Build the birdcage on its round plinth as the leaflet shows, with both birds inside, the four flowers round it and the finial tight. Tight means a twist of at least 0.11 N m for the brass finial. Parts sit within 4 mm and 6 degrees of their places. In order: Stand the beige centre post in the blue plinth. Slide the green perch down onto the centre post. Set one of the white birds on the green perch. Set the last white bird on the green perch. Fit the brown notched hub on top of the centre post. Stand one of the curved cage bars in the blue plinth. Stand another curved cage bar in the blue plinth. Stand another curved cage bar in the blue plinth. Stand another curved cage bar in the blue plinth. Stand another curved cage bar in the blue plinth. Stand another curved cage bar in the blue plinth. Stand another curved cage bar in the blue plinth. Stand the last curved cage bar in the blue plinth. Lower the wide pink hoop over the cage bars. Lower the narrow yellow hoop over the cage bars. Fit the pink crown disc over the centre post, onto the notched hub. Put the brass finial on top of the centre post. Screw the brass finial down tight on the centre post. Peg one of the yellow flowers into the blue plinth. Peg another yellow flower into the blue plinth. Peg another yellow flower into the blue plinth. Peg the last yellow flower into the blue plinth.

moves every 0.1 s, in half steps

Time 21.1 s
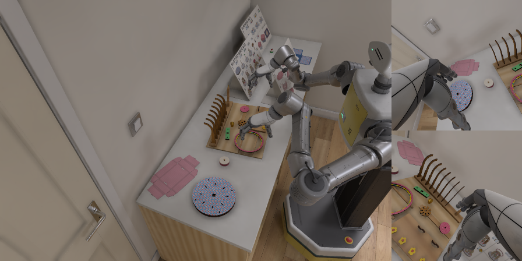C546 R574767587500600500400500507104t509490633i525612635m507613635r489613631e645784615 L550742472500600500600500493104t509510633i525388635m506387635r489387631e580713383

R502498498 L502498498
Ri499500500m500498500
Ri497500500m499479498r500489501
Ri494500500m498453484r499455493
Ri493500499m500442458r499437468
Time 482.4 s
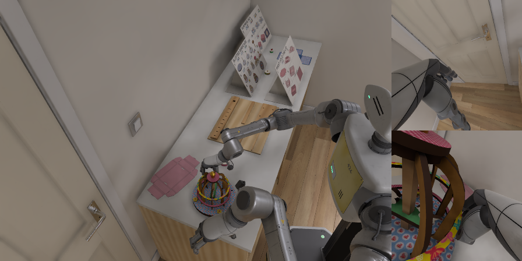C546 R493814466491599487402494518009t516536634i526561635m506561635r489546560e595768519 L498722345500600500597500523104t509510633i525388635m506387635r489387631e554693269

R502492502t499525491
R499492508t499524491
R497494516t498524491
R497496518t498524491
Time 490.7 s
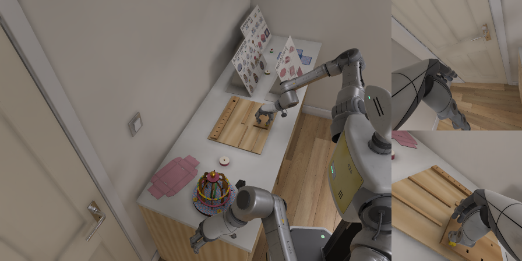C546 R577810557493600502409493540027t515529634i525573635m507573636r489543571e670704547 L498723346500600500597500523104t509510633i525388635m506387635r489387631e554693269

R541502537502502500500
R530506528
R519508516
R511504507
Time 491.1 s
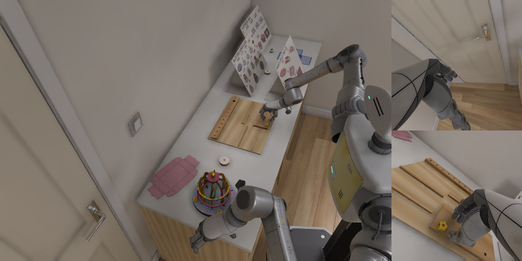C546 R585811565493600503409493541027t515529634i525573635m507573636r489543571e670700547 L498722345500600500597500523104t509510633i525388635m506387635r489387631e554693269

hold
hold
hold
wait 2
R502498496
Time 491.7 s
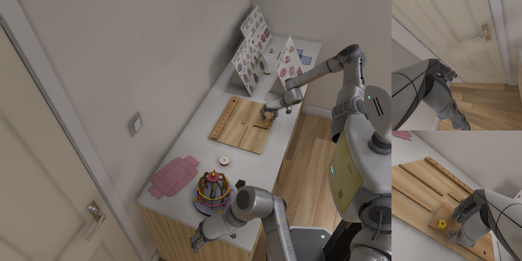C546 R586812565494600503409493541027t515529634i525573635m507573636r489543571e670700547 L498722345500600500597500523104t509510633i525388635m506387635r489387631e554693269

hold
hold
hold
R497500488
R492502479
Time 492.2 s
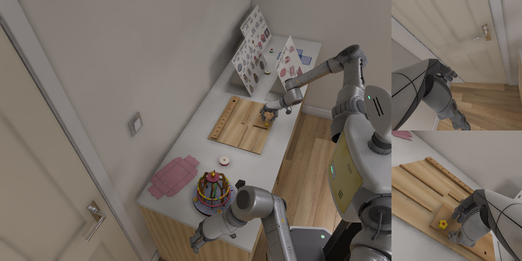C546 R586812565494600503409493541027t515529634i525573635m507573636r489543571e671701547 L498722345500600500597500523104t509510633i525388635m506387635r489387631e554693269

R490508475
R492516477
R497518484
R499514492
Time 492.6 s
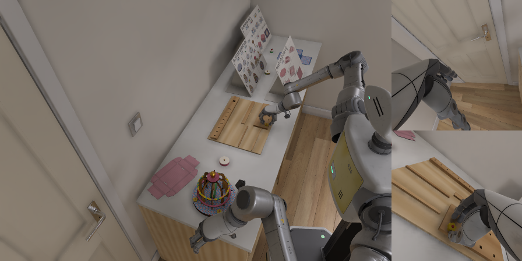C546 R583815560493600503409493541027t515529634i525573635m507573636r489543571e673708545 L498722345500600500597500523104t509510633i525388635m506387635r489387631e554693269

R502508496
hold
hold
Rt500501500m500498500
Rt501504500i500496500m500495500
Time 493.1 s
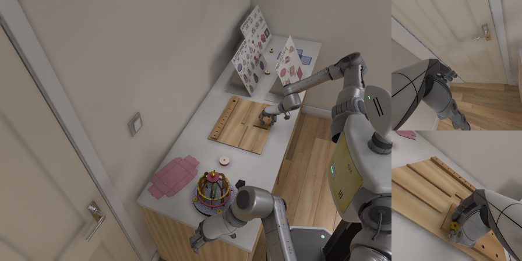C546 R583817560493600503409493541027t515529634i525573635m507572635r489543571e673710545 L498722345500600500597500523104t509510633i525388635m506387635r489387631e554693269

R502498500m500495500
Rt501504500i500496500m500495500
Rt501504500i500496500m500495500
Ri500496500m500495500
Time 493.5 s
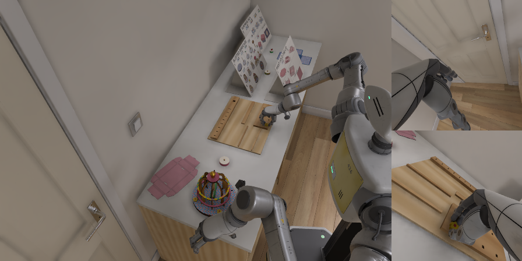C546 R583817560493600503409493541017t516533634i525568635m507566635r489543571e673709545 L498722345500600500597500523104t509510633i525388635m506387635r489387631e554693269

Rt500499500i500496500m500495500
Ri500496500m500497500
Ri500496500m500500499
Ri500496500
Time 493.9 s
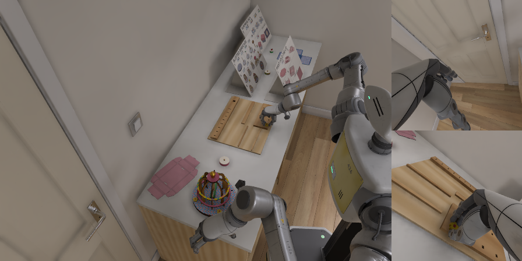C546 R583817560494600503409493541015t516532634i525563635m507563635r489543571e673709545 L498722345500600500597500523104t509510633i525388635m506387635r489387631e554693269

Ri500495500m500501500
Rt501506498i500498499m500497499
Rt501516495i499494497m500492497r500501498
Rt502524492i498490495m499488495r500500497
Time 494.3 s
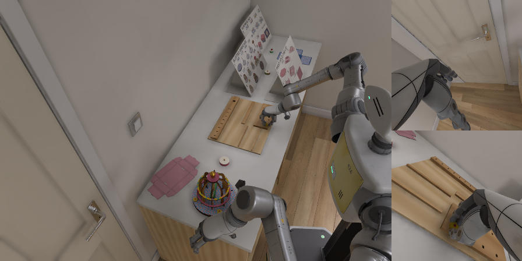C546 R583817560493600503409493541010t516535633i526561635m507562635r489544570e673709545 L498722345500600500597500523104t509510633i525388635m506387635r489387631e554693269

Rt502524492i497488495m499489495r500500497
Rt502523492r500500497
R502496498t502523492r500500497
R502490498t502522492r500500497
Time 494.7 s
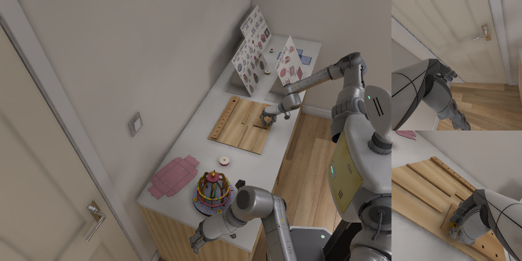C546 R583816560494600503409493541009t516536634i525561635m506561634r489544566e673709545 L498722346500600500597500523104t509510633i525388635m506387635r489387631e554693269

R502486498t502522492r500501497
R500488498t501523491r500501497
Rt501522492r500501497
R502498498t501522492r500501497
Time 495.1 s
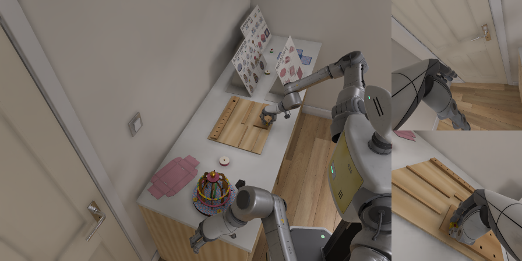C546 R583815560494600503409493541009t516536634i525561635m506561634r489545562e673708545 L498722345500600500597500523104t509510633i525388635m506387635r489387631e554693269

Rt501522492
R502496498t501522492r500501499
R502492498t501522492r500501499
R500486498t501522492
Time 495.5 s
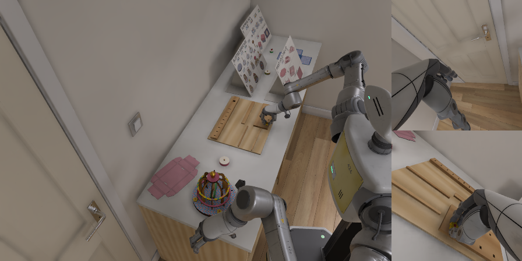C546 R583814560494600503409493541009t516536634i525561635m506561634r489546560e673707545 L498722346500600500597500523104t509510633i525388635m506387635r489387631e554693269

R491482491t500522492
R480482480t500522492
R463484465500508500500t500522492
R448486452498518500500t500522492
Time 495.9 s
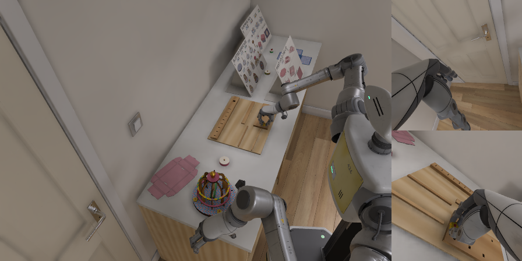C546 R577811554494600503411493545009t516536634i525561635m506561634r489546560e674711545 L498722345500600500597500523104t509510633i525388635m506387635r489387631e554693269

R435486441498526500500t500522492i498489496
R426486432498530502500t500522492
R422486428498532502500t500522492
R422488426498532502500t499522492
